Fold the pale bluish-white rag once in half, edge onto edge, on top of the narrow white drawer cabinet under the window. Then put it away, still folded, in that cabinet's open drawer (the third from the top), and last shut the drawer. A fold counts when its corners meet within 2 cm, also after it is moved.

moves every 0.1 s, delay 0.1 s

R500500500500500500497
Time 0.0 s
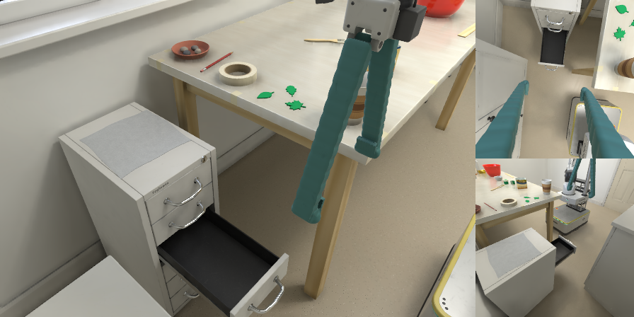C540 R546609366500600500566500575190e661446375

R496501502
R490502506500501500493
R486504508501502500500
R484505509501502501492
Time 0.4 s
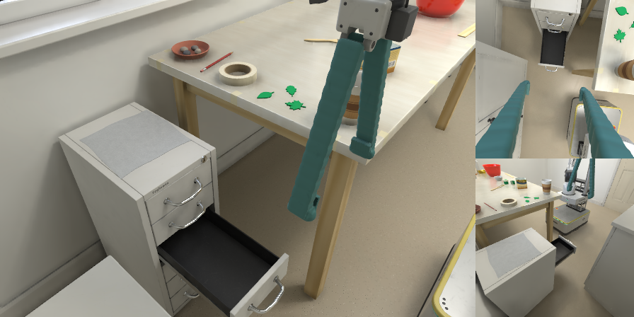C540 R543610368500600500567500574183e659447375

R479505511501502501500
R473506516501502502486
R465511520502503502500
R457511524502504502483
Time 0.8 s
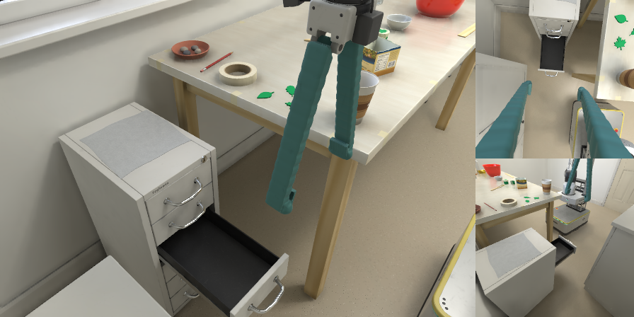C540 R533613373499600501569500572166e651450377

R453513526502505502500
R452513526503505502483
R452513525503505503500
R452513526503505503483
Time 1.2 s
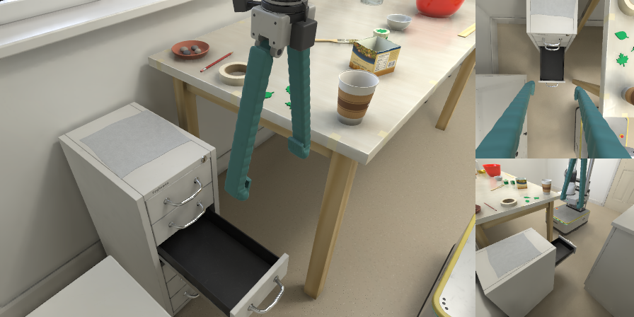C540 R514618384499600504574498567145e635459380

R453512527503505504500
R453513526503504504483
R453513526503504503500
R452513527503505503483
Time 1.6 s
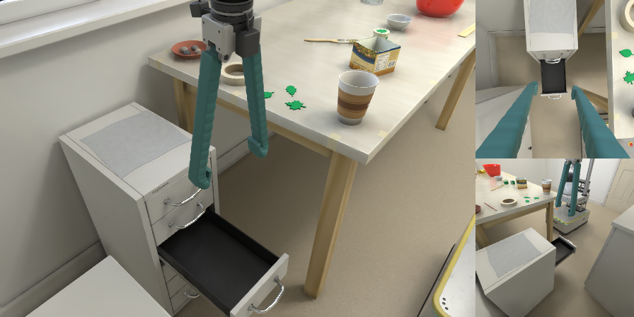C540 R494623395497600507579498562123e619470383

R452513526503505504500
R453513526503505504482
R452513526503505503500
R452513527503504503483
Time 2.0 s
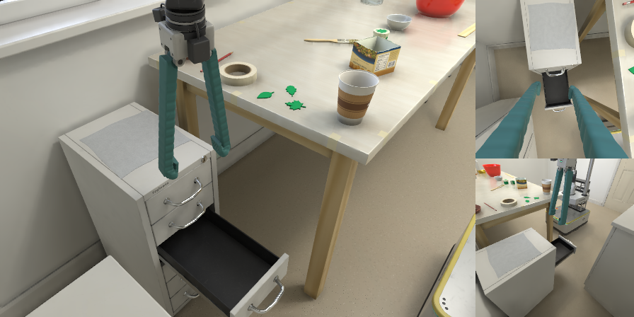C540 R474629407495599511583498556101e603484387

R452513526503504504500
R453512525503505504483
R452513526503505504500
R452513527503504503484
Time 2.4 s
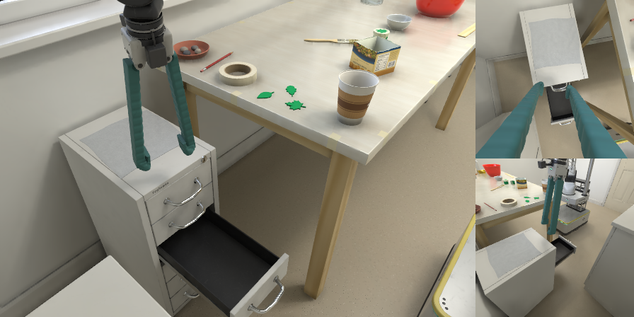C540 R454634418494599514587498550080e588502392

R454513526502504503500
R457512523502504503493
R467508518503503503500
R478506511502502503500
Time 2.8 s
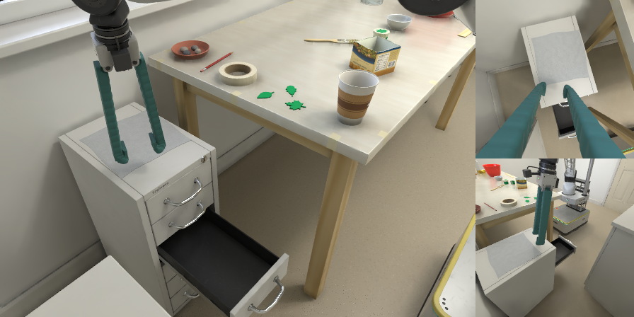C540 R436639428493598516590499544065e572527397

R485502507
R488502506501501502495
R488503506502501501500
R488503507502501501500
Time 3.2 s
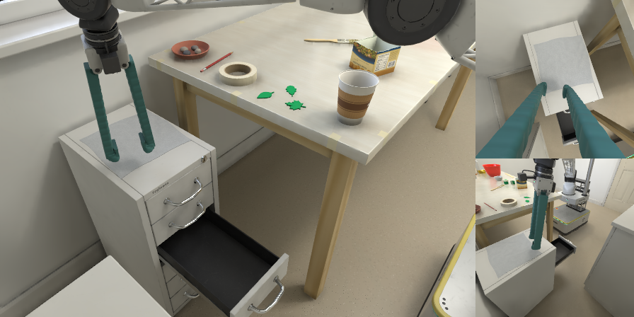C540 R430641431492598518591500542060e566538398

R491503505
hold
hold
hold
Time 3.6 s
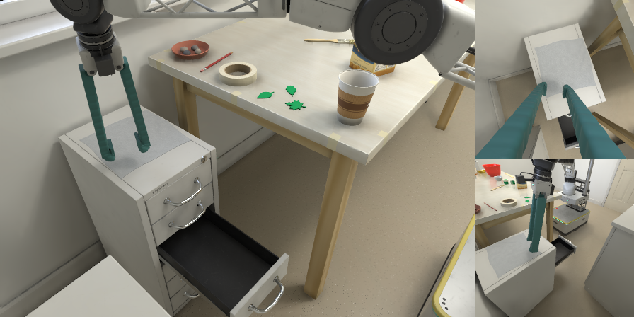C540 R427642433492598519591500542060e563546399

hold
R498505497501500501486
R495510494502500501471
R494513492502499501500
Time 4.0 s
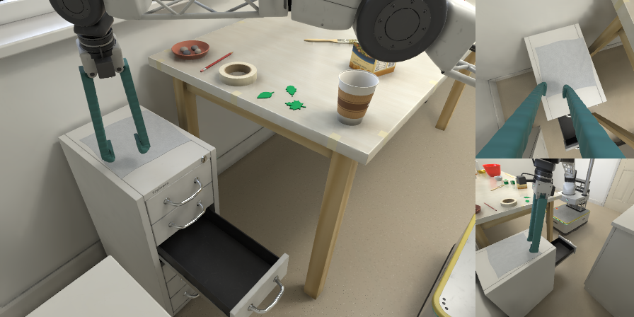C540 R426643432491598520591500542060e564545398

R494515493503499501465
R496514494502499502500
R497516495501499501500
R499513499
